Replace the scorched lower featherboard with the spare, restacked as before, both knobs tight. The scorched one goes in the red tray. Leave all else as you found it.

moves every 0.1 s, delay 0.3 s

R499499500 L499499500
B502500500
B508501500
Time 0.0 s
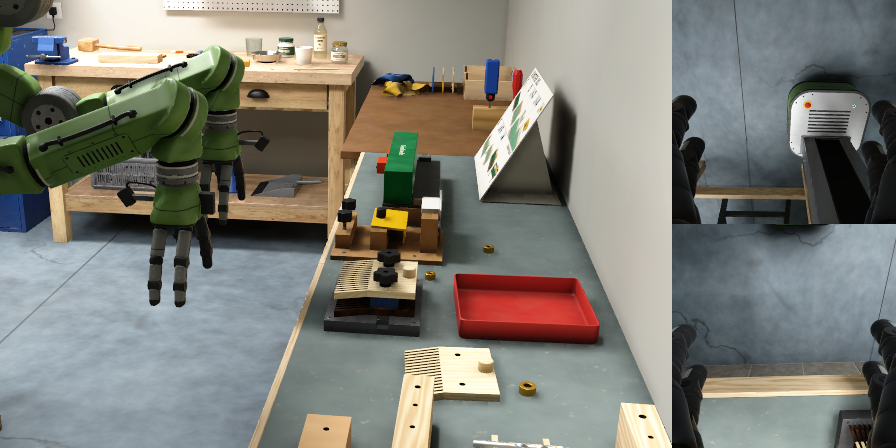C519 R443629553500600500513500599126t518426647i518574647m482574647r482426647e369583543 L447628644500600500487500401126t518574647i518426647m482426647r482574647e373586639

B515501500
B523502500
B530502500
B537503500
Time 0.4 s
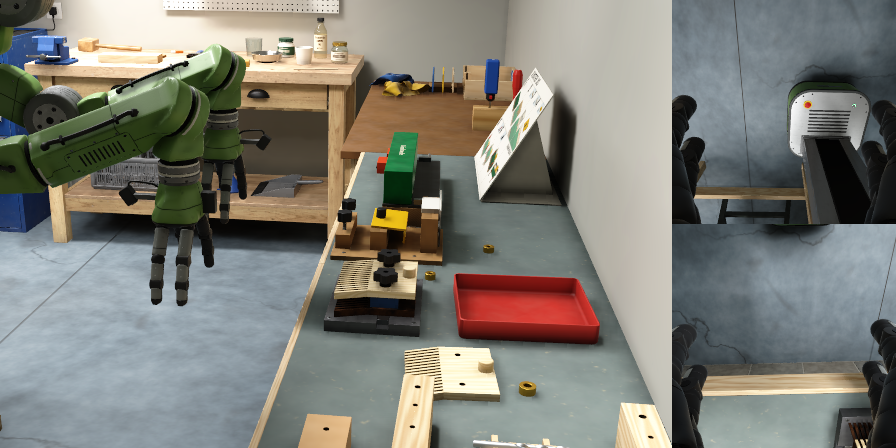C519 R444628553500600500513500599126t518426647i518574647m482574647r482426647e370583543 L448628644500600500488500401126t518574647i518426647m482426647r482574647e374585639

B542503500
B547503500
B552503500
B555504500
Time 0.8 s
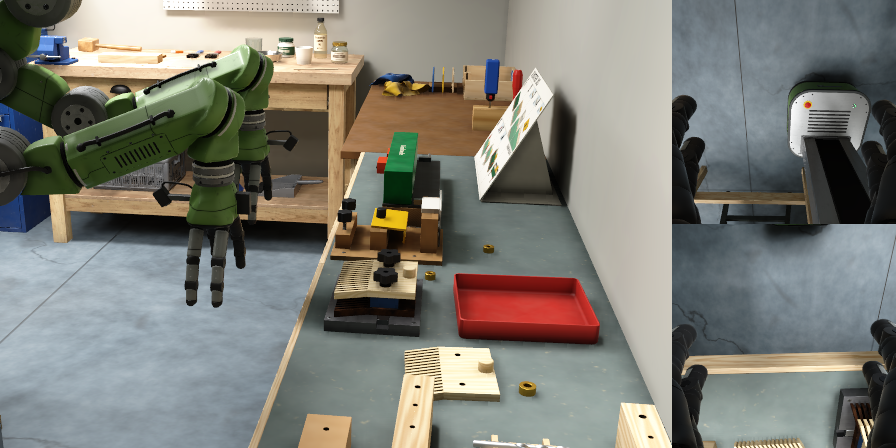C519 R456628553500600500513500599126t518426647i518574647m482574647r482426647e382583542 L460628643500600500488500401126t518574647i518426647m482426647r482574647e386586638

B557504500
B558504500
R499500500 L499500500 B559504500
B558504500
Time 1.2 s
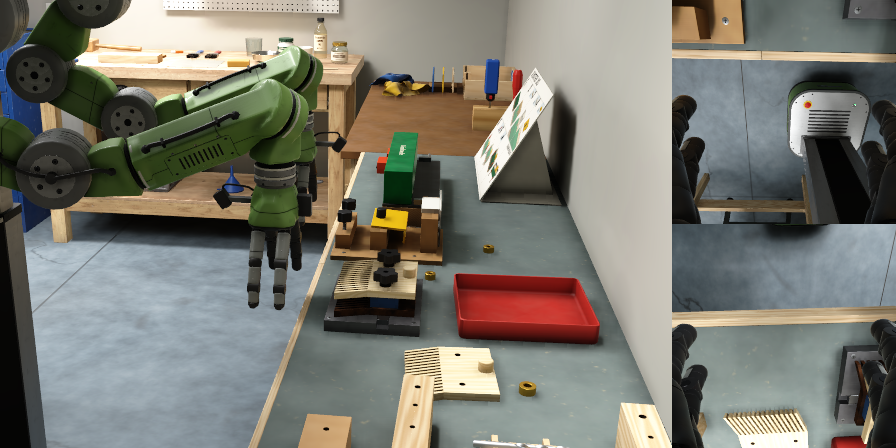C519 R481628551500600500513500599126t518426647i518574647m482574647r482426647e404583541 L485628642500600500488500401126t518574647i518426647m482426647r482574647e408585637

B556504500
B552504500
B548504500
B544503500
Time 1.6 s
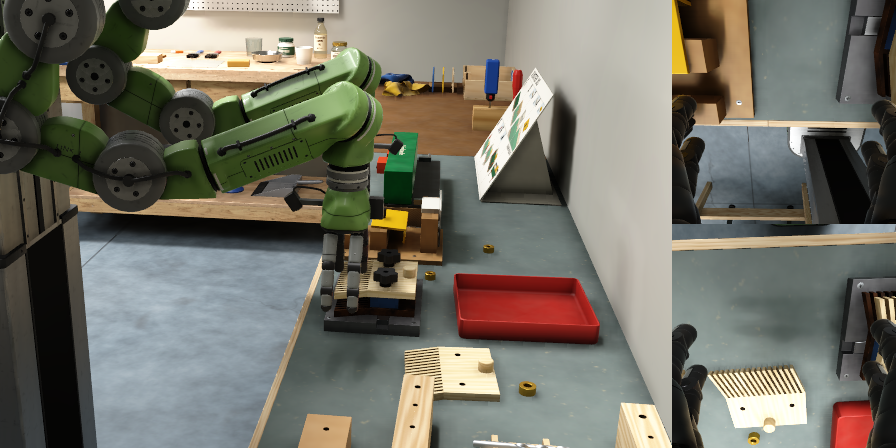C519 R507629550500600500513500599126t518426647i518574647m482574647r482426647e429583540 L511629640500600500488500401126t518574647i518426647m482426647r482574647e433586636

B539503500
B532502500
B525502500
B518501500
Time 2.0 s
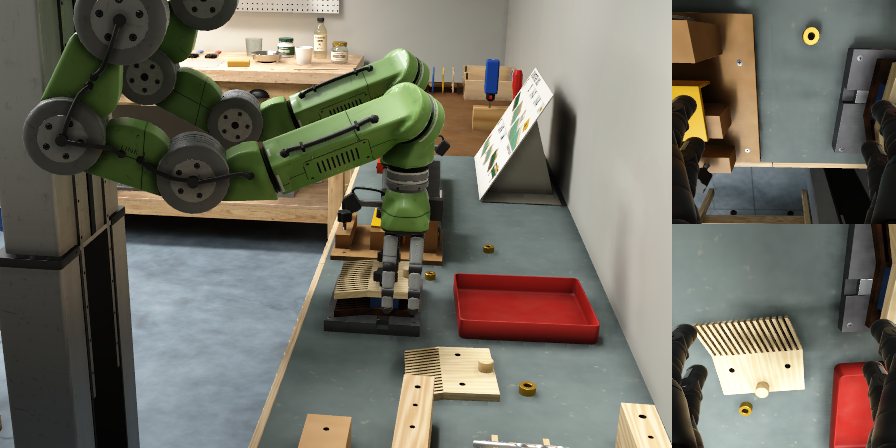C519 R527629549500600500513500599126t518426647i518574647m482574647r482426647e450583538 L531629639500600500488500401126t518574647i518426647m482426647r482574647e454586634

B510501500
hold
hold
hold
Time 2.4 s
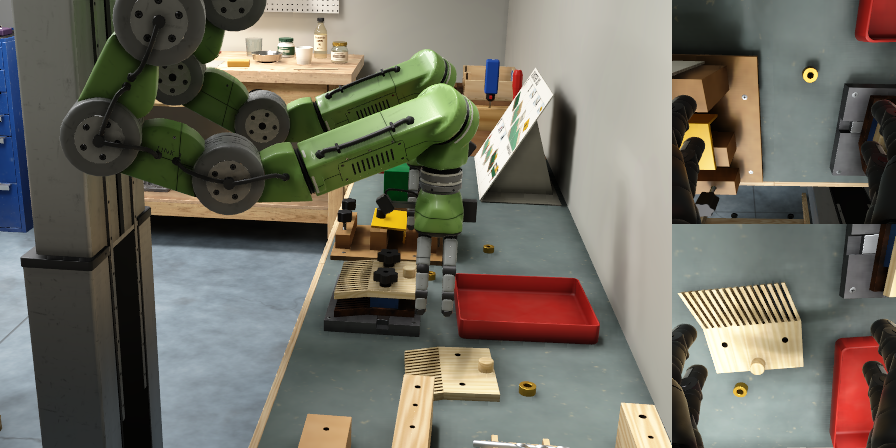C519 R537629548500600500513500599126t518426647i518574647m482574647r482426647e462583538 L542629639500600500488500401126t518574647i518426647m482426647r482574647e466586634

hold
hold
hold
hold
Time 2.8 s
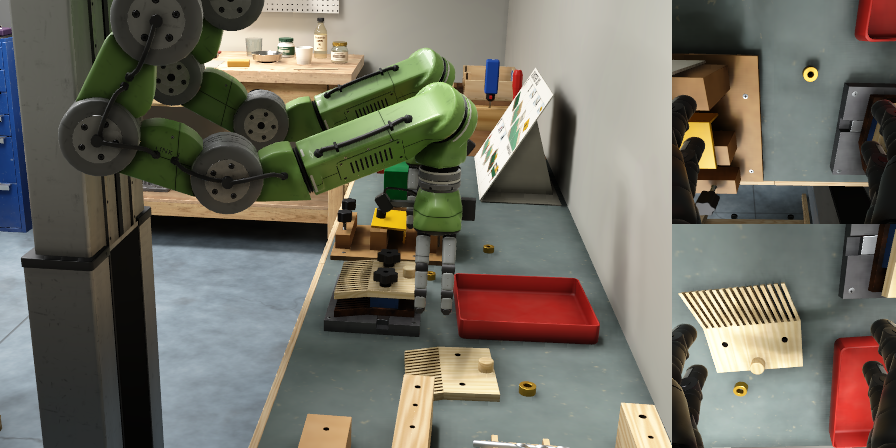C519 R536628548500600500512500599126t518426647i518574647m482574647r482426647e463583538 L541628639500600500488500401126t518574647i518426647m482426647r482574647e467586634

hold
hold
hold
R497495503500505500500t500504500i500496500m500496500r500504500 L508499501
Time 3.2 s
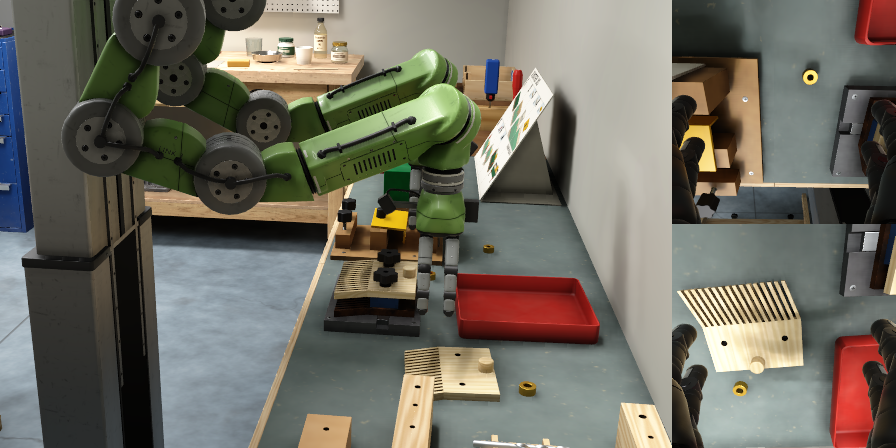C519 R537629548500600500513500599126t518426647i518574647m482574647r482426647e463583538 L542629639500600500487500401126t518574647i518426647m482426647r482574647e467586634

R496492506500510500500t500510500i500490500m500490500r500510500 L518499504500499500500
R496492509500513500500t500512500i500489500m500489500r500511500 L521498510500497500500
R495494512500513500500t500510500i500489500m500489500r500511500 L519497517500495500500
R493495513500513500500t500507500i500489500m500489500r500511500 L514495525500493499500
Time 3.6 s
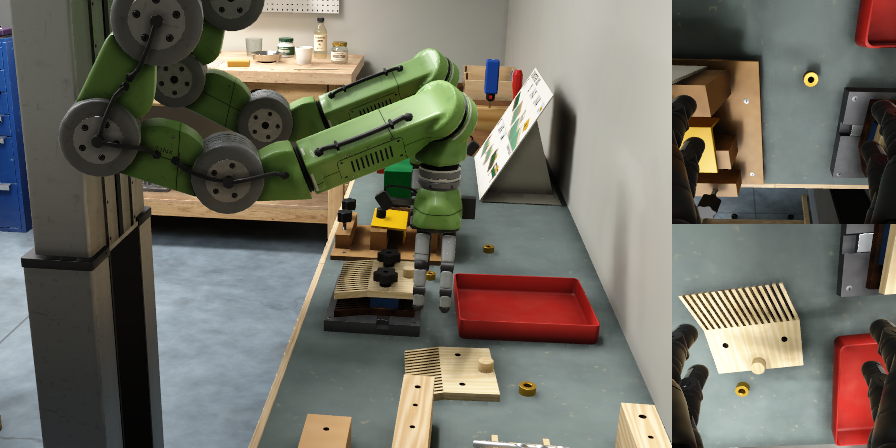C519 R536627549500600500517500598126t518429647i518571647m482571647r482429647e463583538 L544628639500600500488500401126t518574647i518426647m482426647r482574647e468585634

R492496513500513500500t500505500i500489500m500489500r500511500 L510494532500491499500
R492496513500513500500t500505500i500489500m500489500r500511500 L505493537500490499500
R492497513500513500500t500506500i500489500m500489500r500511500 L502493540501489499500
R493498512500513500500t500507500i500489500m500489500r500511500 L499494539501489500500e508498512
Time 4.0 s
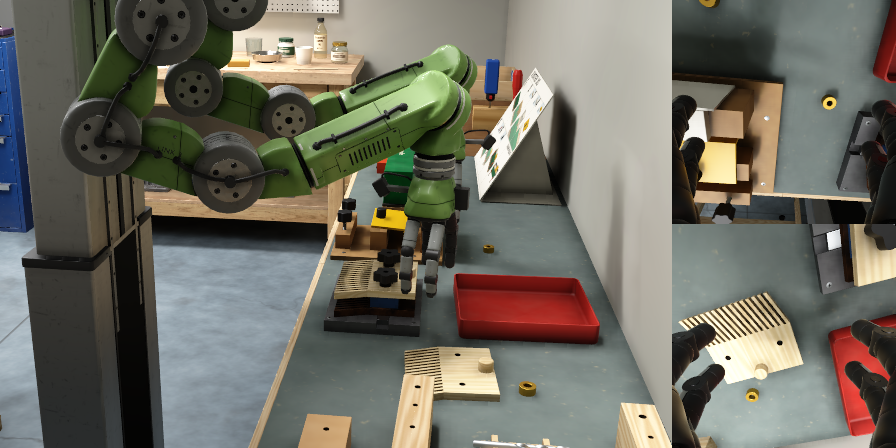C519 R535625554500600500536500593099t518441647i518557647m482557647r482443647e462583539 L552627648499600500496500400126t518574647i518426647m482426647r482574647e477583636

R493498512501512500500t500508500i500489500m500489500r500511500e500501502 L498494536501490500500e508500512
R493498512501512500500t500509500i500489500m500489500r500511500 L497494531501492500500
R493498513500513500500t500509500i500488500m500488500r500512500 L497495525501493499500
R492498512500513500500t500509500i500489500m500489500r500511500 L497497514
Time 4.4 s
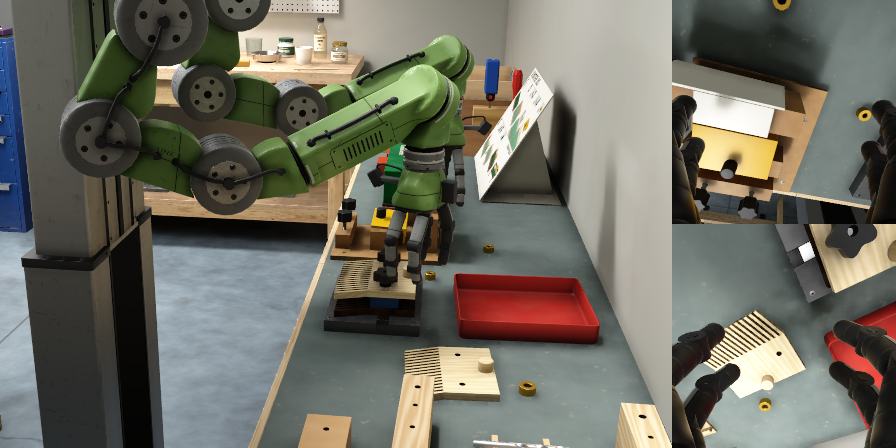C519 R532624560500600499554500584078t518449647i518544647m482544647r482456647e461584540 L552625665499600499512499401126t518574647i518426647m482426647r482574647e481581641

R492498512500513500500t500509500i500494500m500494500r500506500 L498498504
R493499512501513500500t500512500i500496500m500496500r500504500
R493499512501513500500t500503500i500495499m500495499r500505499e500499502
R493499512500512500500t500511497i500481494m500481494r500519494e499497502
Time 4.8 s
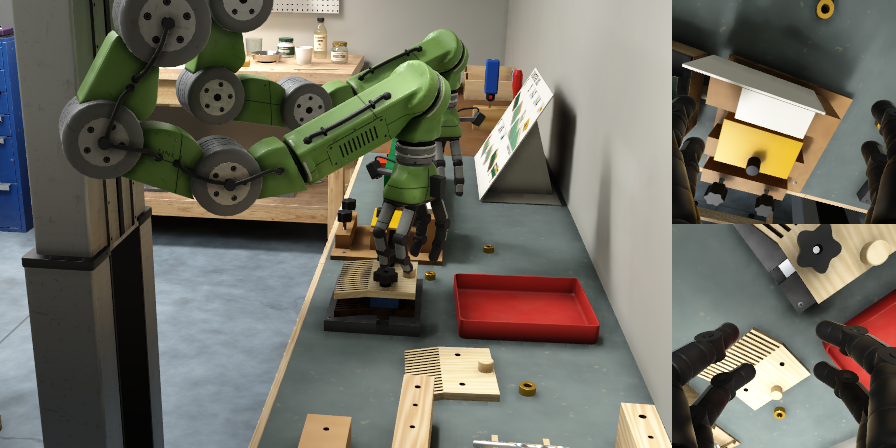C519 R529623565500600499569500572054t518460647i518531647m482531647r482469647e460585541 L552624674500600500520500402126t518574647i518426647m482426647r482574647e483581645

R493498513500512500500t500504500i500500499m500500499r500500499e499499503
R493499513500513500500t500509498i500493498m500493498r500507498e500501503
R493498512500513500500t500500501i500509503m500509503r500491503e499500503
R492498512501513500500i500506502m500506502r500494502e499499502
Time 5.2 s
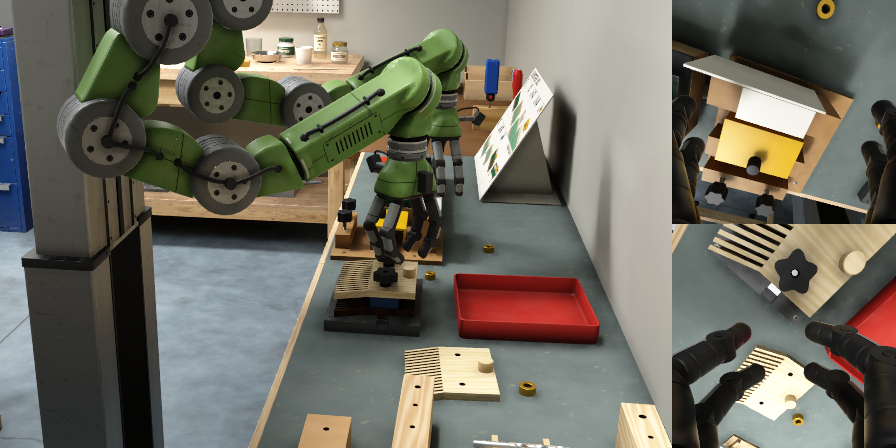C519 R526623571500600499582500558033t518471646i518520644m482520644r482480644e459585542 L552624674500600500520500402126t518574647i518426647m482426647r482574647e483581645

R492499512501513500500t500497501e499499502
R493499512500513500500e501500503
R493498512500512500500e501499503
R493498511500512500500e500499503
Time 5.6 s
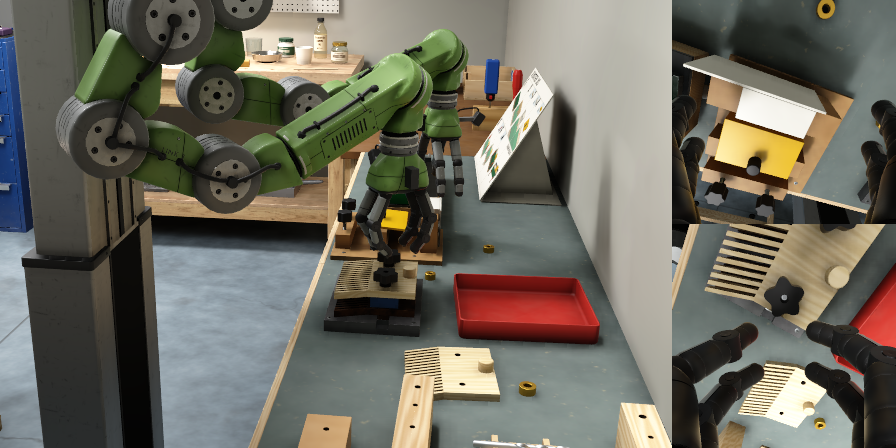C519 R524622577500600500591500540037t518473646i518526647m482526647r482474647e459585543 L552624674500600500520500402126t518574647i518426647m482426647r482574647e483581645

R494499509501510500500e500500502
R496500506501506500500
hold
R499499499
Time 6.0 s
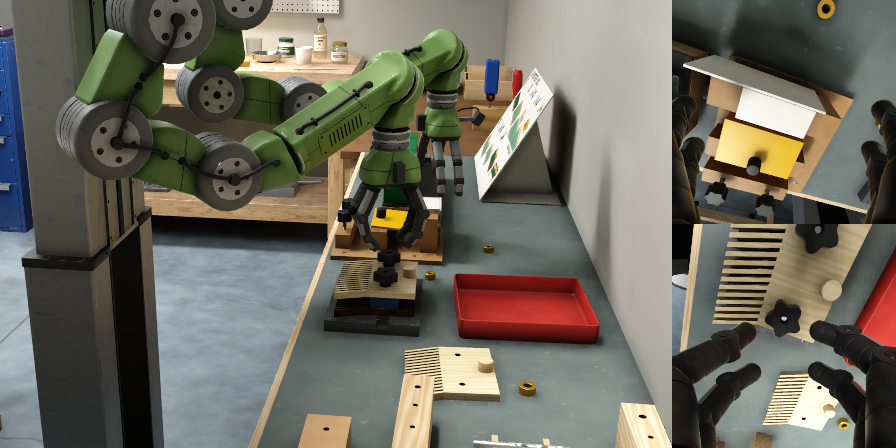C519 R521622582500600499597500523039t518472647i518527647m482527647r482473647e459585545 L552624674500600500520500402126t518574647i518426647m482426647r482574647e483581645

hold
hold
hold
R498499499
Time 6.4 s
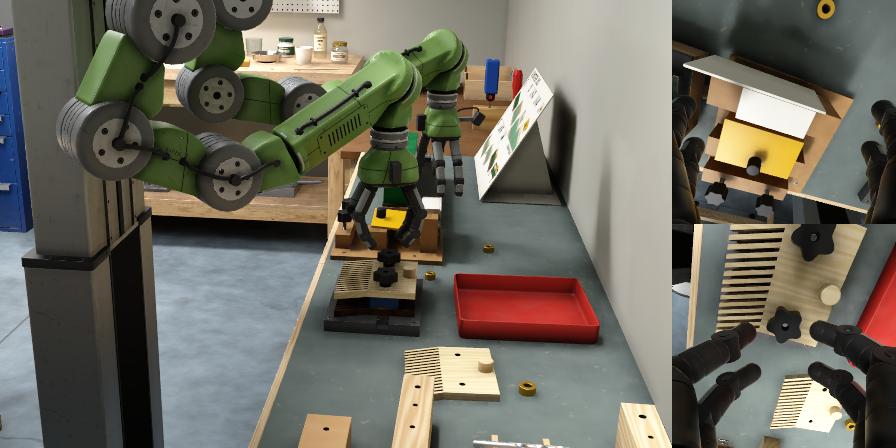C519 R521622583500600500598500520039t518472647i518527647m482527647r482473647e459585545 L552624674500600500520500402126t518574647i518426647m482426647r482574647e483581645

L498498499
R498499499
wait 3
R499507499
R500514499e500507499
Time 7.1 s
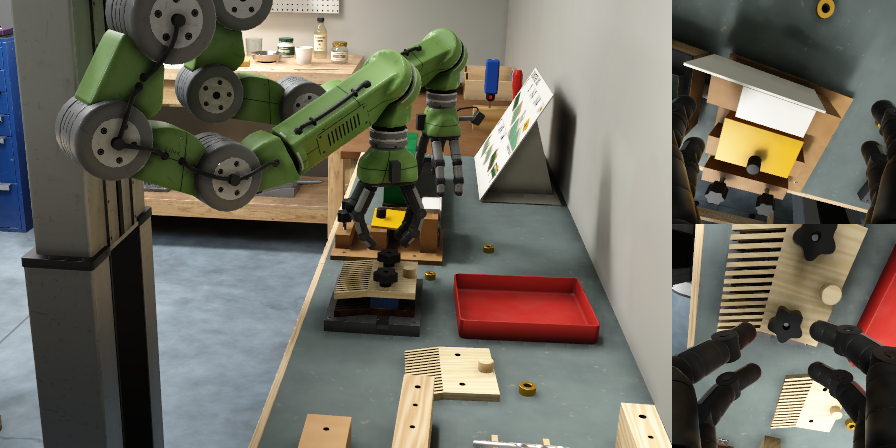C519 R520622583500600500598500520039t518472647i518527647m482527647r482473647e458585545 L552623674500600500520500402126t518574647i518426647m482426647r482574647e483581645

R501520499e498508499
R500524499
R499524499500501500500
R500519499
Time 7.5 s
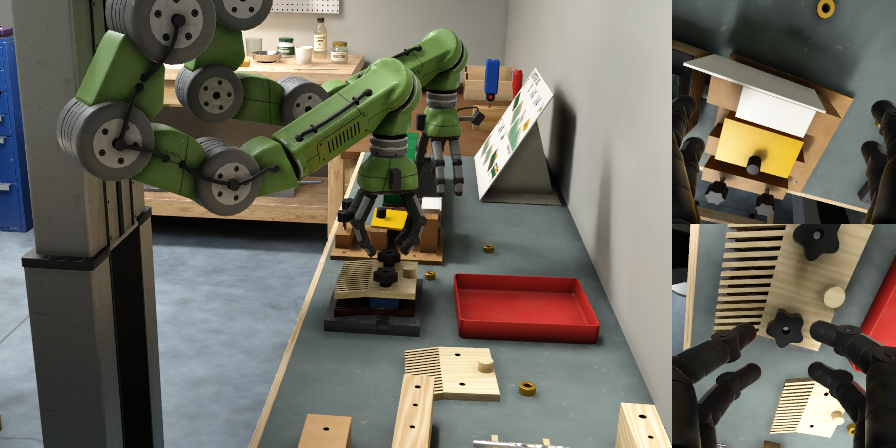C519 R521626583500600500598500520039t518472647i518527647m482527647r482473647e458587545 L552623674500600500520500402126t518574647i518426647m482426647r482574647e483581645

R499515499
R499511500
hold
R499501499
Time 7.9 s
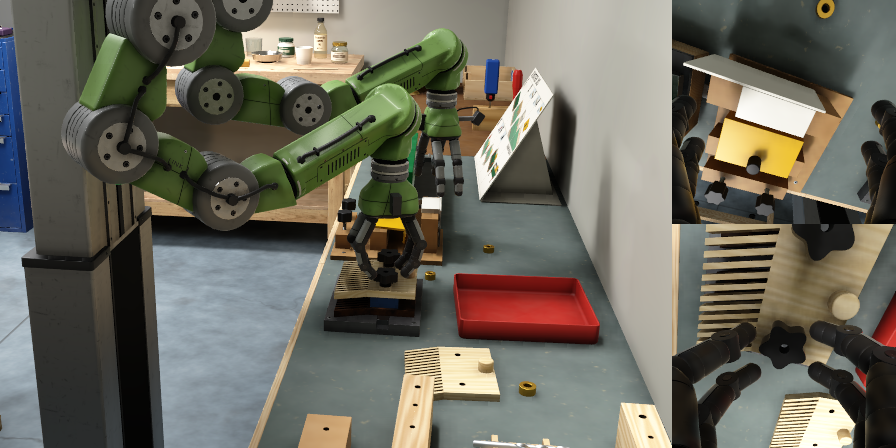C519 R521636583499600500598501519039t518472647i518527647m482527647r482473647e458592544 L552623674500600500520500402126t518574647i518426647m482426647r482574647e483581645

hold
hold
Rt500503500i500497500m500497500r500503500
R499499499500499499500t500508500i500491500m500491500r500509500
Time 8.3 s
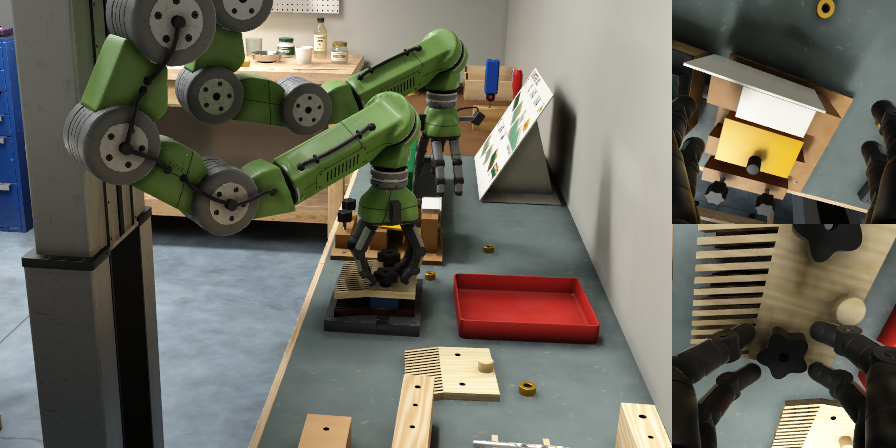C519 R521638583500600500598500519039t518472647i518527647m482527647r482473647e457594544 L552623674500600500520500402126t518574647i518426647m482426647r482574647e483581645

Rt500512500i500488500m500488500r500512500
Rt500503500i500498500m500498500r500502500
Rt500508498i500488496m500488496r500512496
R498500499500499500500t500515493i500475488m500476489r500524489
Rt500526487i500462479m500463479r500537479
